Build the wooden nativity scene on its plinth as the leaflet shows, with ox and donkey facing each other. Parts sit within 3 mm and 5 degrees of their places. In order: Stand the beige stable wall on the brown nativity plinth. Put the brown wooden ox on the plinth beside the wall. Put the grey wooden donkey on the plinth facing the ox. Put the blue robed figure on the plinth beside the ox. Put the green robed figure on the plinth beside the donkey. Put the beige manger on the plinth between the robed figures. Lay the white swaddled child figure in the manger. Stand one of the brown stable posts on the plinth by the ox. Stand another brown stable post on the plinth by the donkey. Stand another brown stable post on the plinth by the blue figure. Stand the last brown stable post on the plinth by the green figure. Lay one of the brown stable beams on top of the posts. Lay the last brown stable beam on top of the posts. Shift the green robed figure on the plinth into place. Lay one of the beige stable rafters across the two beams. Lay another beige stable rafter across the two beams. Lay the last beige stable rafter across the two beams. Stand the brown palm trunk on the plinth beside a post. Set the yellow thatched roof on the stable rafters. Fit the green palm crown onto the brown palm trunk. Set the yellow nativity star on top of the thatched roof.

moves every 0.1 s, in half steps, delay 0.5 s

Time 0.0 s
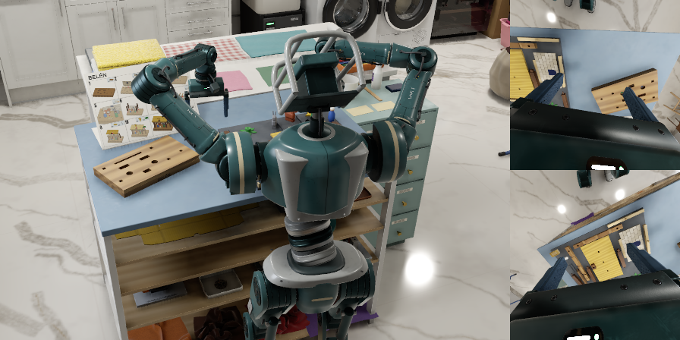C534 R556733692500600499401500484110e627682668 L462734679500600501401500484110e430672611

hold
B500500502
B499499507
B498499514
B496498522
B495497529
B494496535
B494496541
B493496548
B492495554
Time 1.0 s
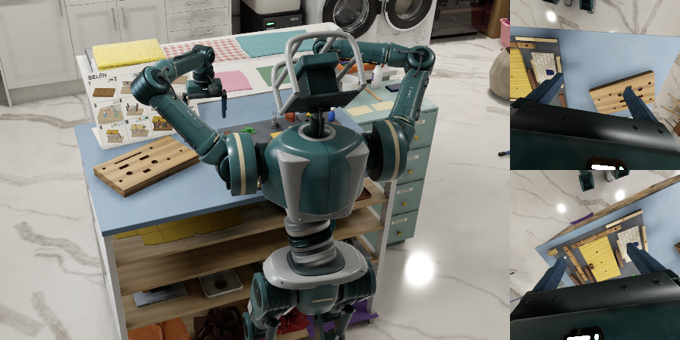C534 R552733692500600499402500480110e624682670 L459734675500600500402500480110e429672606

B491494559
B490493563
B489493567
B489493572
B489493576
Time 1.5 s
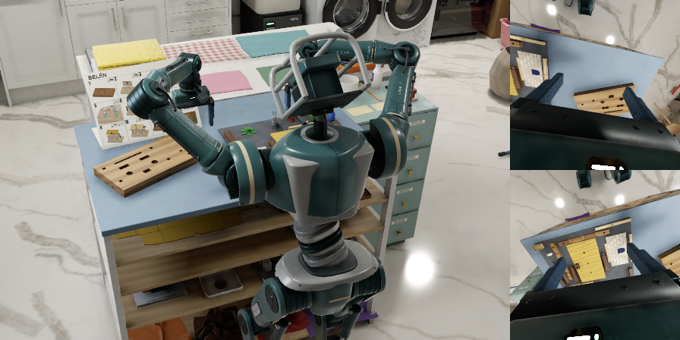C534 R538733689500600499407500464110e613682680 L449734657500600500407500464110e431672584

B488492578
B487491580
B487491582
B488492583
B488492583
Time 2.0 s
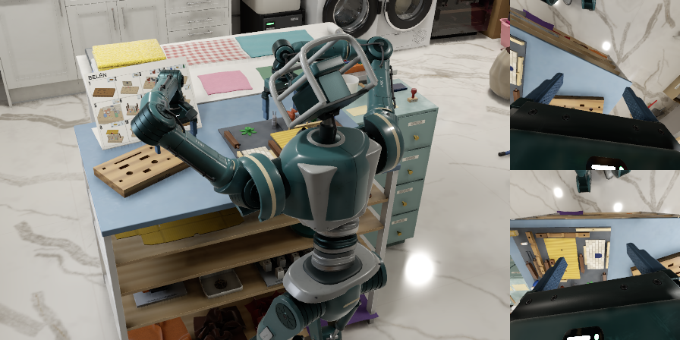C534 R517733679500600499419500441110e591682690 L439734625500600501420500441110e441672550

B487491583
B487491582
B488492580
B488492578
B488492575
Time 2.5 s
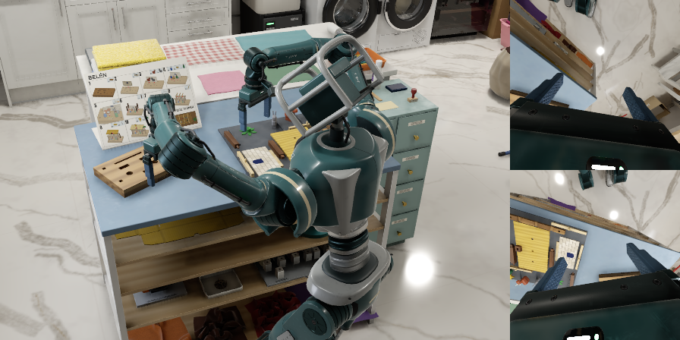C534 R498733663500600499439500421110e569682695 L439734590500600501439500420110e459672521

B489493572
B490493569
B490494564
B491494559
B492495554
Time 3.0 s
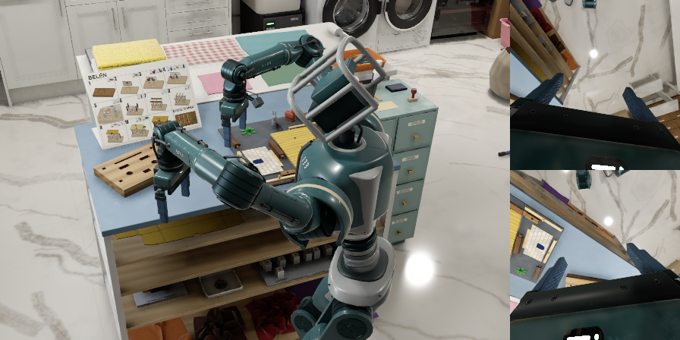C534 R483733639501600500469500405110e537682691 L451734550500600500469500405110e497672489

B492495548
B493496542
B494496536
B496497529
B497498522
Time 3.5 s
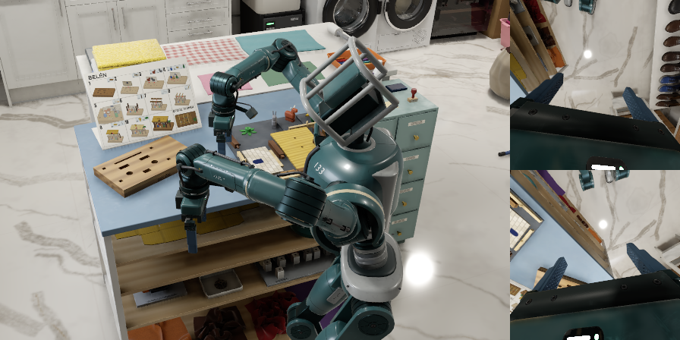C534 R477733620501600500490500400110e520682684 L466734526499600500491500400110e521672479

B498499515
B499499508
B498498503
B496492505
B493484512
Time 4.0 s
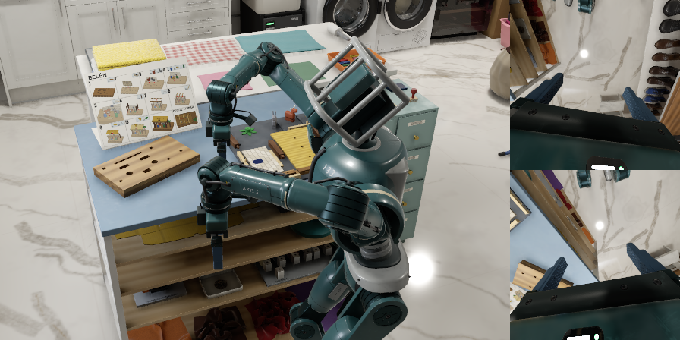C534 R476733608501600500505500400110e508682676 L479734513499600500506500400110e543672473

B490476518
B487472521
B486471521
B487472520
B490476517
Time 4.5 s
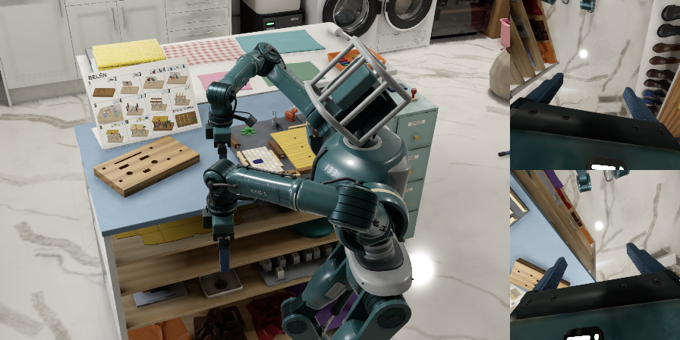C534 R477733608501600500508500400110e506682677 L482734513500600500509500400110e548672476

B493484512
B497492506
hold
hold
hold
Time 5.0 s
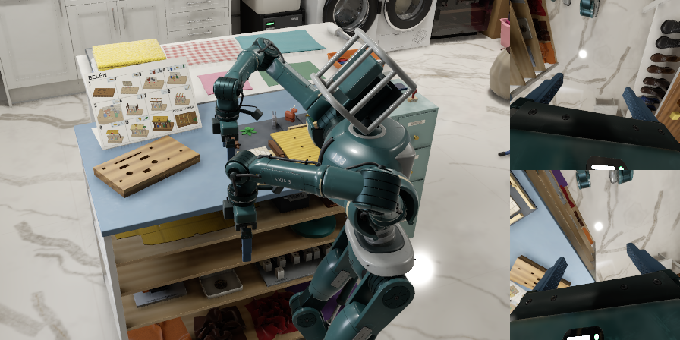C534 R481733616501600500516500401110e505682687 L494734523499600500516500401110e561672490

hold
hold
R500506500 L500506500
R500516500e500516500 L500516500e500516500
R500530500e500532500 L500530500e500534500
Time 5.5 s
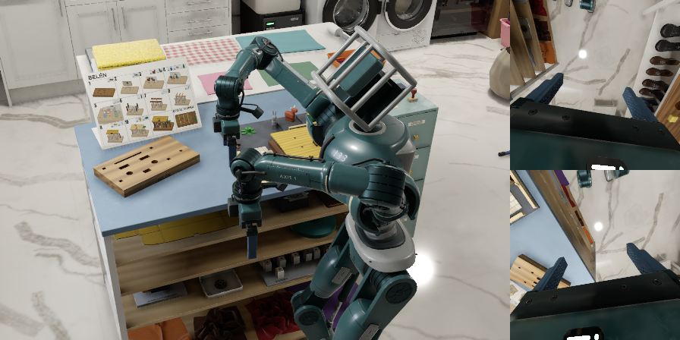C534 R481733617501600500517500401110e504682689 L495734523500600500517500401110e563672492

R500542500e500542500 L500542500e500542500
R500552500e498546500 L500552500e498544499
R500552500e498546500 L500552500e498544499
R498544500e500542500 L500544498e500542500
R500538500e500540500 L500538498e500540500
